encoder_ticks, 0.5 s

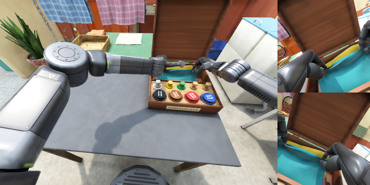R joints 80 55 -77 89 50 -33 53, 675 -271 883, 36 27 -89, 93 -2 37, 0, tips 16 42 124, 16 58 125, 7 45 62, -10 43 56, -22 42 51. L joints 104 4 -112 72 36 -46 105, 680 -99 883, 35 -28 -89, -93 2 -37, 0, tips 15 -38 125, 16 -52 126, 6 -45 63, -10 -43 56, -22 -42 51. Torso joints 206. Base. Head 5 42. Camera 142 5 1287, 64 7 -76, 9 -100 -1
2962,2679,1177,3062,2613,1667,2652,0,16,42,124,16,58,125,7,45,62,-10,43,56,-22,42,51,3230,2089,771,2869,2461,1520,3244,0,15,-38,125,16,-52,126,6,-45,63,-10,-43,56,-22,-42,51,206,0,0,2048,2104,2527

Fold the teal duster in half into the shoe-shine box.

2955,2637,1157,2982,2592,1730,2645,0,15,50,121,18,49,122,7,45,63,-11,43,56,-22,42,51,3188,2061,764,2779,2414,1567,3244,0,18,-63,114,22,-27,114,6,-45,63,-10,-44,55,-22,-42,51,206,0,0,2048,2105,2527
